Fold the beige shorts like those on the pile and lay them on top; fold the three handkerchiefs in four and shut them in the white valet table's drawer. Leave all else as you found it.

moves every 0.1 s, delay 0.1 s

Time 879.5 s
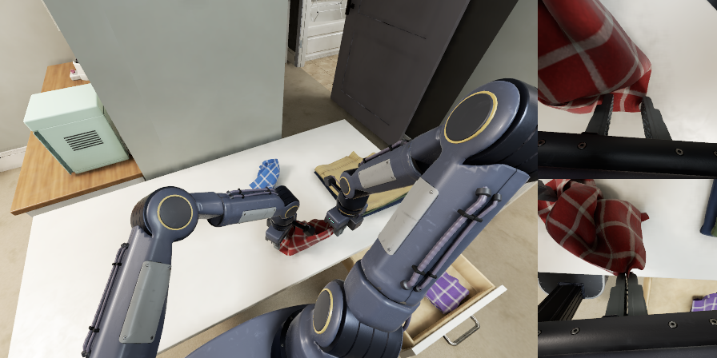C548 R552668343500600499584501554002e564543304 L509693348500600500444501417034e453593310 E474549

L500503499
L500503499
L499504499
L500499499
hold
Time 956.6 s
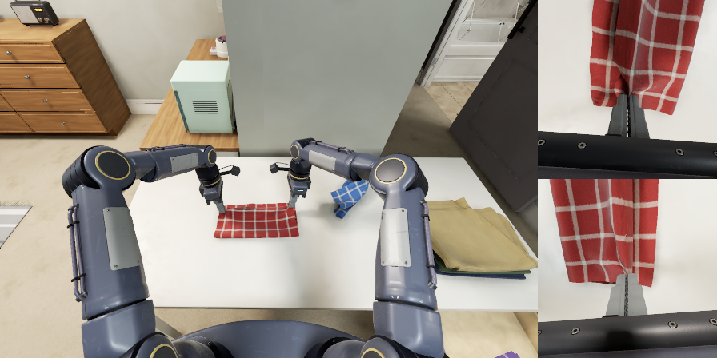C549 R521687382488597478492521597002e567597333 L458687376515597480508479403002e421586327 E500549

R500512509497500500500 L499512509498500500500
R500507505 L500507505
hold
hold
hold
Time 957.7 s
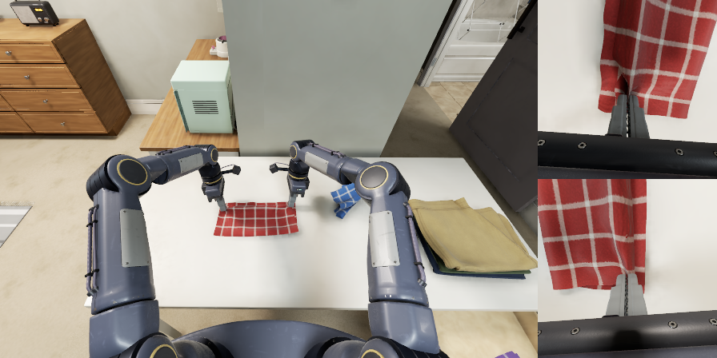C549 R521692385488596476495524597003e562605335 L458692382516596477505476403002e424596331 E500549

R500499502 L500500503
R499498504500500501507 L500498504500500500527
R500498505 L500497505
R500497505 L500497504
R500495505 L500495506
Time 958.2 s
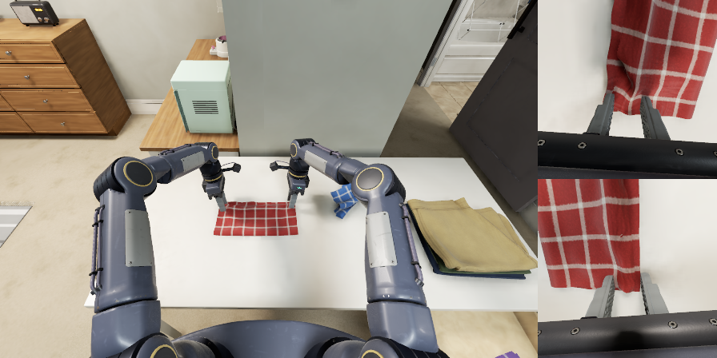C549 R521692387487596475495524597032e560607335 L458692384516596476505475403032e426598332 E500549

R499493507501500500504 L500494507501500500504
R499491508503500500500 L500491508503500500500
R499488507506500500504 L499488508506500501504
R500484506508500500500 L499483507508500501500
R501480504509500500500 L500480504509500501500
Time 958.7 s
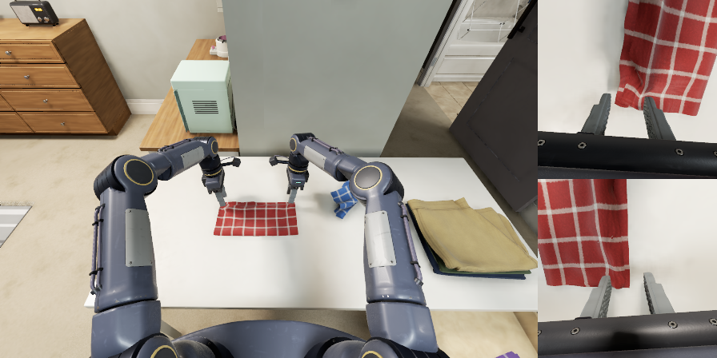C549 R520688392487597481495519598040e559606335 L458688389515597482505481402040e427597332 E500549

R501475500510500501500e519474492 L500476500510500500500
R501471496511500501500 L500472495511500500500
R501468492512501501500 L500467491512500501500e486464480
R500467489512500501500 L501467490512500501500
R501479491 L501479492507500500500
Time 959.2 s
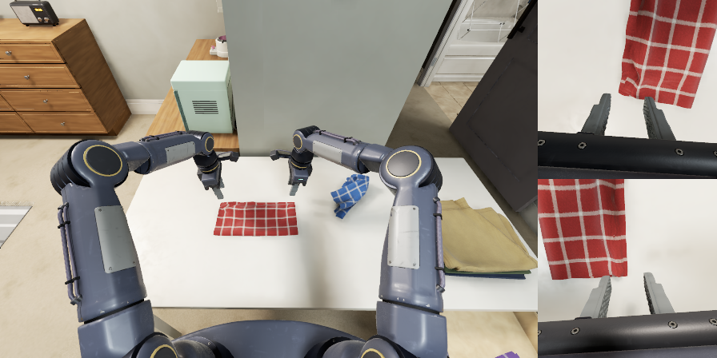C549 R520674391486599501495499600040e569590330 L457674387514599502505501400040e421580325 E500549

R501492496502500500500
L500500500
hold
R499499498500501500503 L500498498500500500503
R495499495499507500500 L499498499500501499500
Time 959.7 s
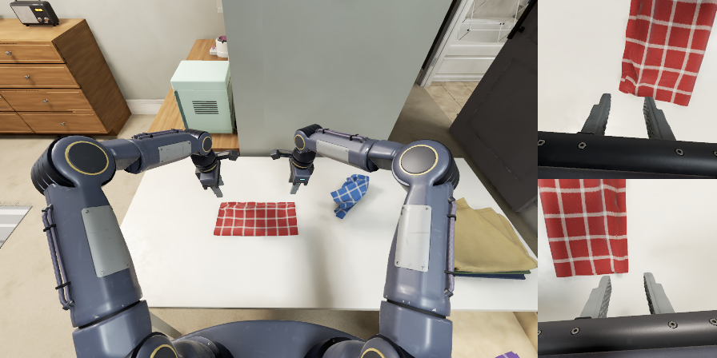C549 R520670389486599505495495600040e571583327 L458670386514599505505505400040e419575321 E500549

R490500492499514500504 L497497501500501498506
R487500490499517499500 L495497501499501498500
R487500490499518499506 L496496500499502497510
R487501490499518499500 L496496501
R487502490498518499500 L495497502500501498503
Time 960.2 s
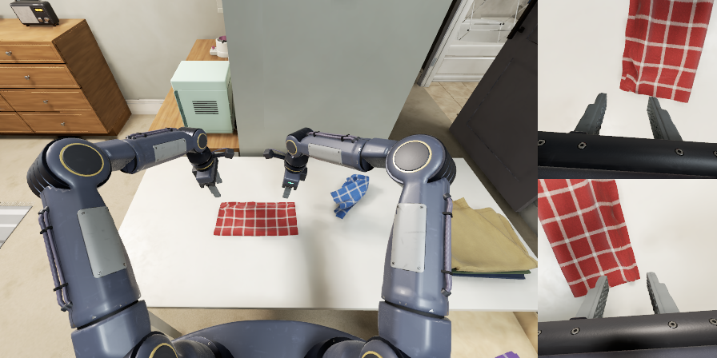C548 R515671386488599506518496598047e567580327 L456669387517598504503504400050e417576321 E500549

R487502490498518499500 L496497501499502497500
R488502490499518499504 L496497501499502497503
R488503491499517500500e489499501 L495497502500501497500
R488503491499518500500e488501502 L495497502500501498504
R488504492498518499500 L495497502499501498500
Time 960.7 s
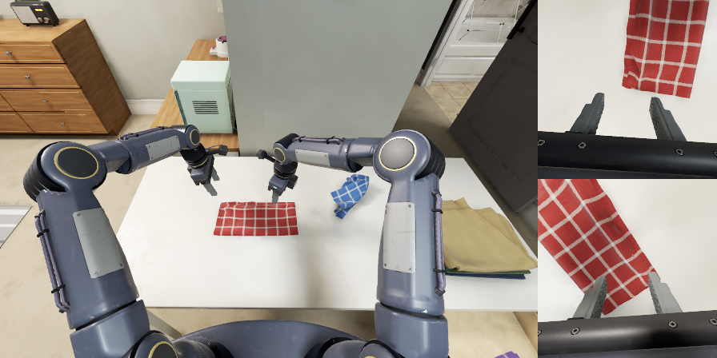C548 R509672382491599507549498587051e560576326 L454668388522597502500502400056e414578320 E500549

R487503492498518499504 L495497502499502497503
R488504492499517499500 L494498502499502497500
R489505492499517499500 L495498502500502498503
R489505493499518500500 L495498502500501498500
R488505493499518500505 L495498502499501497503
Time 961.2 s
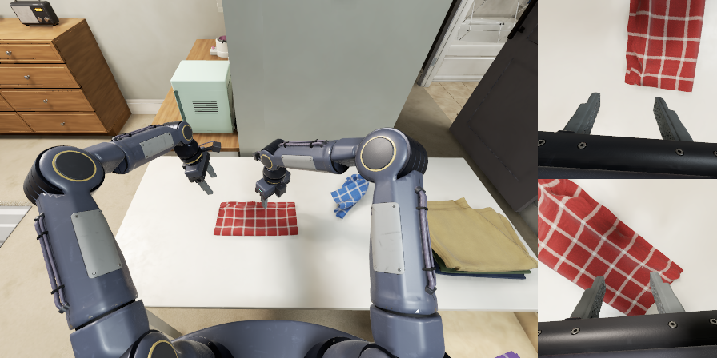C548 R501675377496600506577500564055e552575326 L450667390527596500497501400066e412580321 E500549

R488505493498517499500 L495498503499502497500
R488505493498517499500 L494497503499502497505
R488506493499517500500 L494497503499503495500
R487508493500518500503 L495497503499505492505
R486510494499518500500 L495498503499507491500
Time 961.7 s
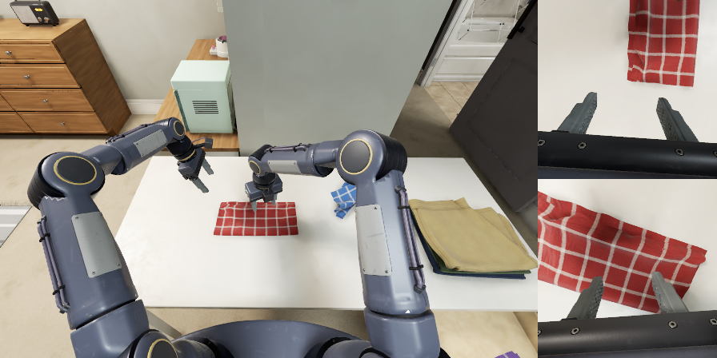C548 R495678374498600505593500536063e544575326 L447666392534594497493499400079e410584321 E500549

R486512494499517500500 L494498503499507490504
R489514495500517500500 L495497503499507490500
R491516495500517500503 L496497502499507490500
R495519497499513500500 L497498501499506492500
R498521498499508500500 L498499500500503495500
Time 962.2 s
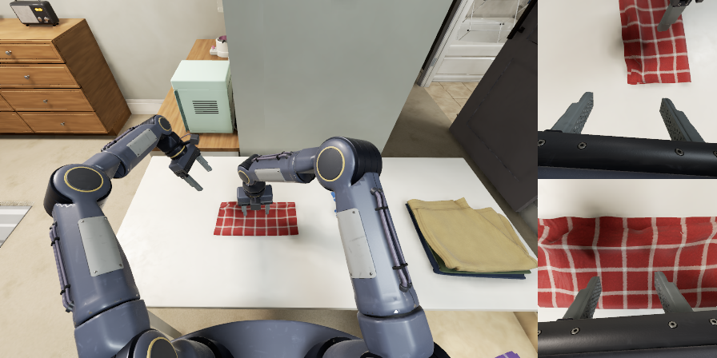C548 R488686372500600504600500505066e535579327 L444665394550586489480500402083e408595324 E500549

R500514499 L499499499500501498500
R501504499501501500500 L500499498500500500503
hold
hold
R501500499 L501499499
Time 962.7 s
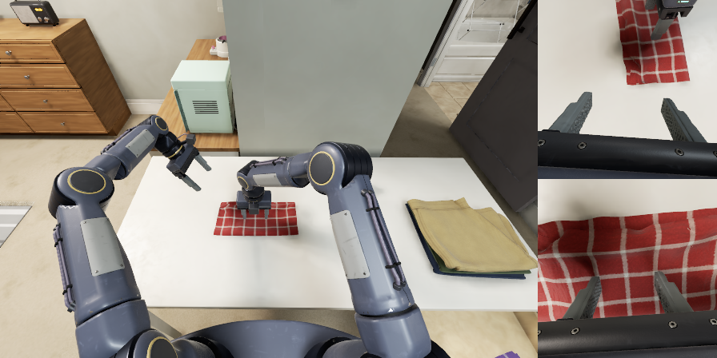C548 R488691372500600504600500500066e532582328 L443665394552585488478500402086e408597325 E500549

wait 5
L502499499
R502499499
hold
hold
hold
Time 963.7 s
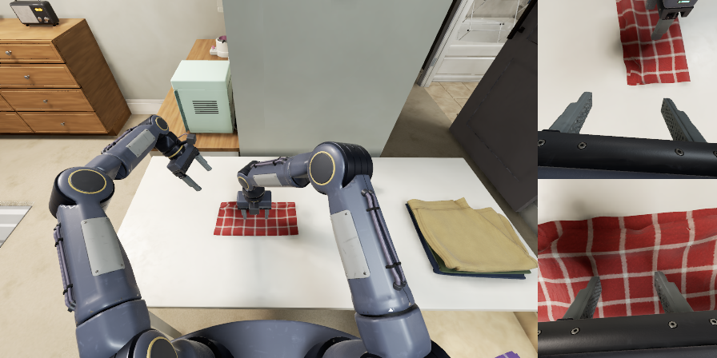C549 R488691372500600504600500500066e532582328 L444665394552585488478500402086e408597325 E500549

R500500499
R500502499
R501504498
R501504499
R501504499
R501504499
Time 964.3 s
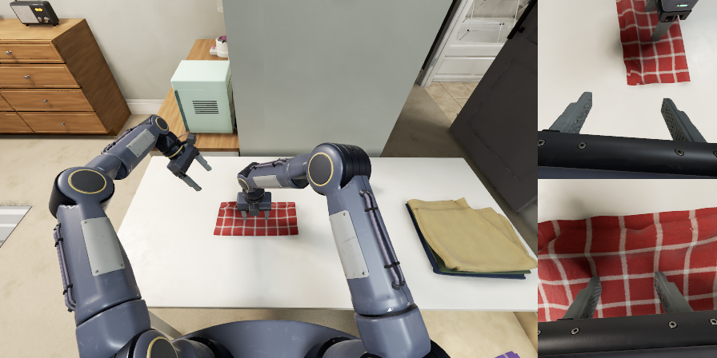C549 R488693372500600504600500500066e532583328 L444665394552585488478500402086e408597325 E500549

R501504499
R501503499
R501504499
R501499499
hold
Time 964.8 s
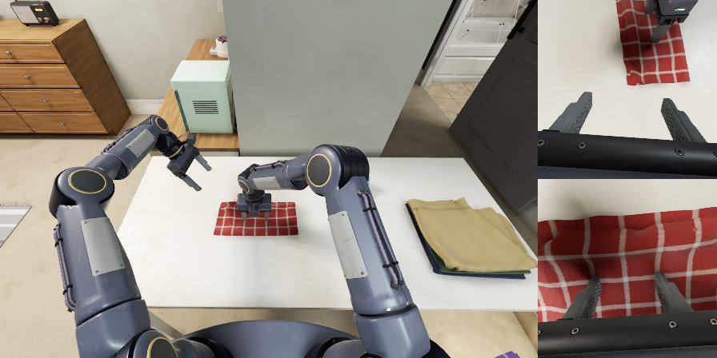C548 R488694372500600504600500500066e531584329 L444665394552585488478500402086e408597325 E500549

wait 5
R501501499
R501503499
R501504499
R501505499
hold
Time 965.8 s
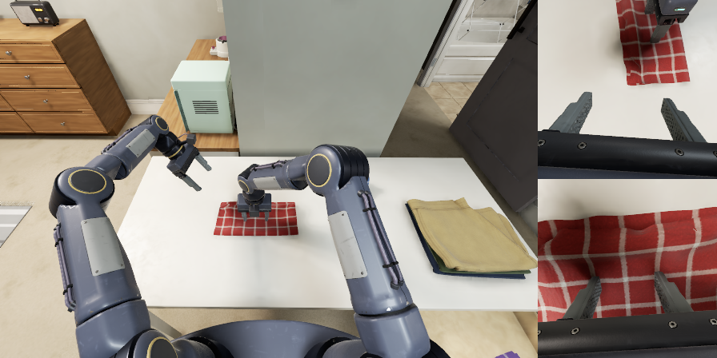C548 R488694372500600504600500500066e531584329 L444665395552585488478500402086e408597325 E500549

R501504499500500500494
hold
R501503499
hold
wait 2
R501504499500500500495
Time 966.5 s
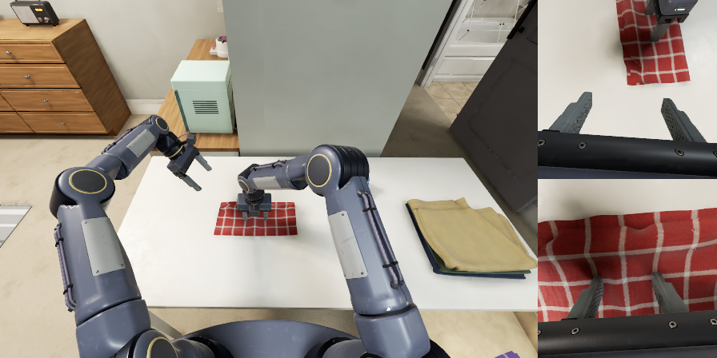C548 R488694372500600504600500500060e531584329 L444665395552585488478500402086e408597325 E500549

hold
R502504498500500500495
hold
R502503498500500500495
hold
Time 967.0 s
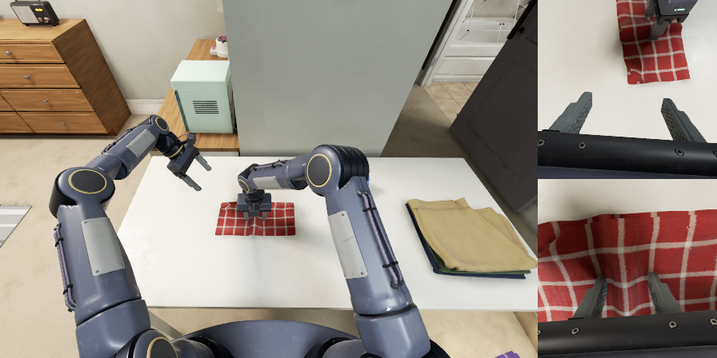C548 R488694372500600504600500500051e531585329 L444665395552585488478500402086e408597325 E500549

R501504498500500500494
hold
R501504498500500500495
hold
R502504498500500500495
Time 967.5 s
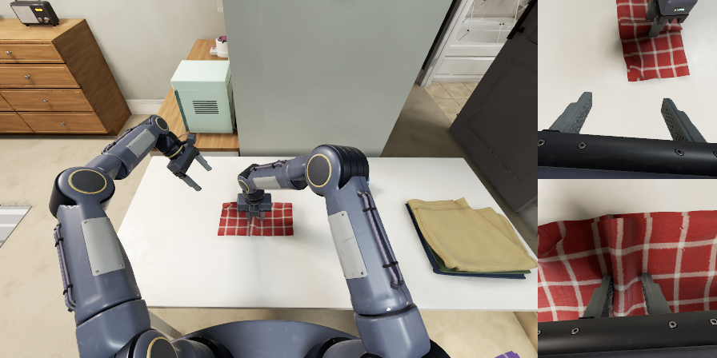C548 R488694372500600504600500500036e531585329 L444665395552585488478500402086e408597325 E500549

hold
R502503499500500500494
hold
R501504498500500500495
hold
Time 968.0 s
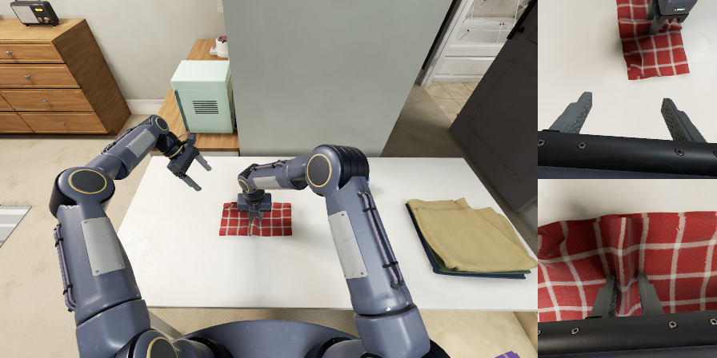C548 R488694372500600503600500500025e531585329 L444665395552585488478500402086e408597325 E500549

R502504498500500500495
hold
R502504498500500500492
R502504498500500500492
R501504498500500500495
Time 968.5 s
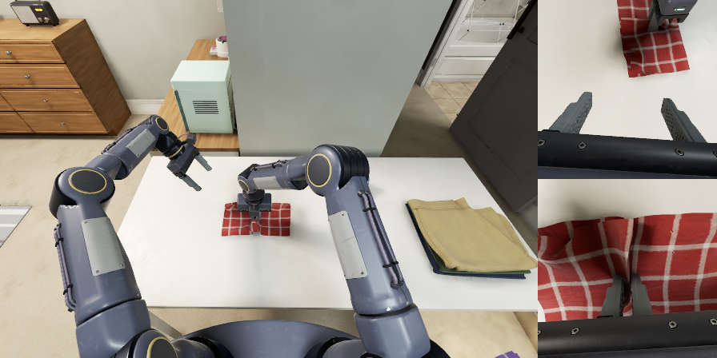C548 R488694372500600504600500500007e531584329 L444665395552585488478500402086e408597325 E500549

hold
hold
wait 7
R502498498
R502493498
R501489499
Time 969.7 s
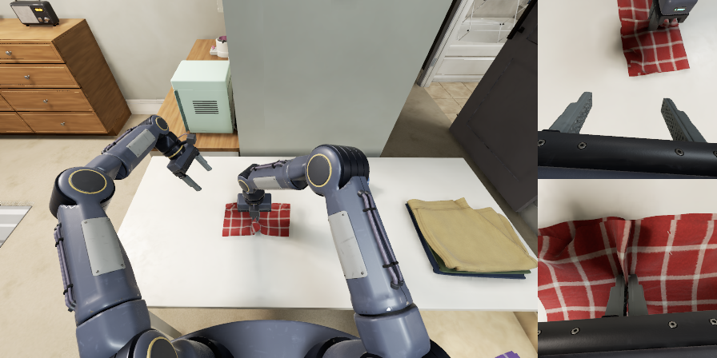C548 R488694372500600503600500500003e531584329 L444665395552585488478500402086e408597325 E500549

R501487499
R501486499
R501487499
R501487499
R501487499
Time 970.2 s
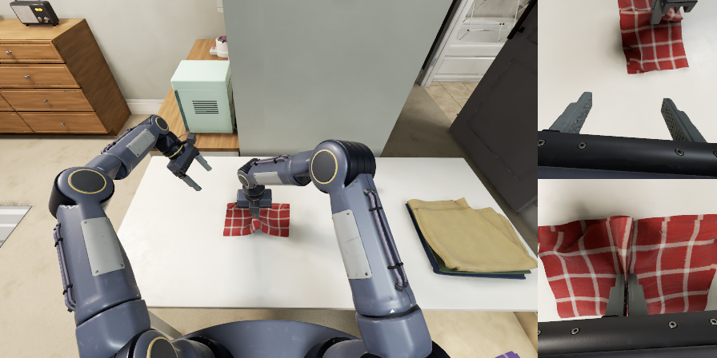C549 R488688372500600504600500500003e533580327 L444665394552585488478500402086e408597325 E500549

R501486499
R501488499
R501492499
hold
hold
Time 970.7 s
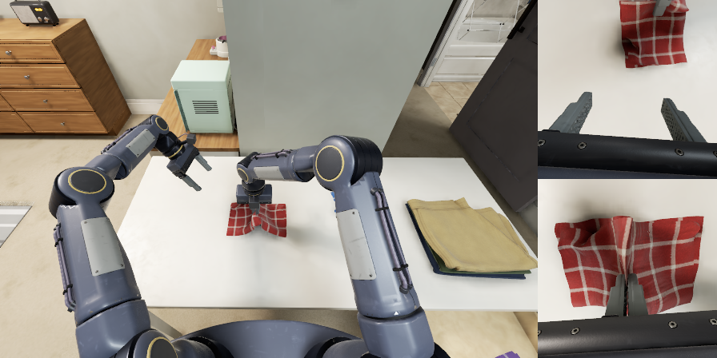C548 R488682372500600504600500500003e534577326 L444665394552585488478500402086e408597325 E500549

hold
R501490499
R501480499
R501475499
R501476498
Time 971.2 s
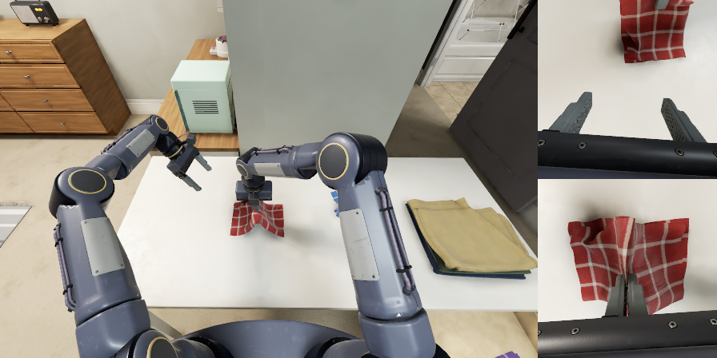C549 R488677372500600504600500500003e535574324 L444665394552585488478500402086e408597325 E500549

R501477498
R501477499
R502478499
R502479498
R501481498
